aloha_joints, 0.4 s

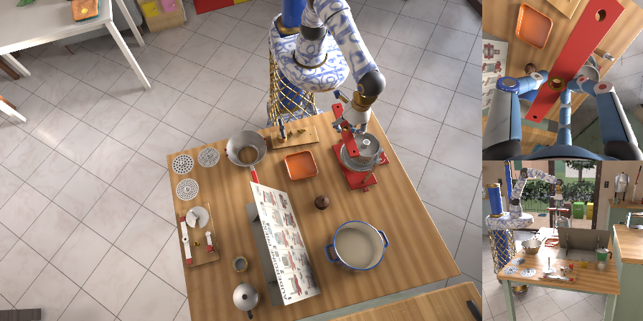R joints 29 29 36 87 -18 72 -76, 540 -37 315, -3 -2 -100, 8 100 -2, 25, tips 0 -33 146, 9 11 142, -9 11 142. Torso joints 563. Base. Camera 1011 -451 1264, -43 1 -90, 24 97 -11
[0.511, 0.501, 0.629, 1.516, -0.318, 1.259, -1.320, 0.17, 0.000, -0.033, 0.146, 0.009, 0.011, 0.142, -0.009, 0.011, 0.142, 0.563, 0.000, 0.000, 0.000]

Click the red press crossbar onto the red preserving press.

[0.320, 0.600, 0.638, 1.388, -0.363, 1.315, -1.226, 0.07, 0.000, 0.006, 0.123, 0.006, -0.015, 0.132, -0.005, -0.015, 0.131, 0.563, 0.000, 0.000, 0.000]
